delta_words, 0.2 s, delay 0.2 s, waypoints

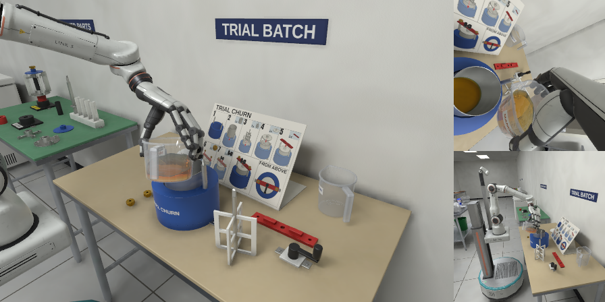R -171 372 760, -6 90 -42, 99 -1 -16, 134, tips 23 -10 174, 31 149 175, 6 140 179, -18 142 173, -39 140 150. Base. Camera 641, -1 44 90, 100 3 0

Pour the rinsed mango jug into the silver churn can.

R up 1 tipaway 0 close 16t495515502i498480505m500484500r500500500l500502499 B500500500
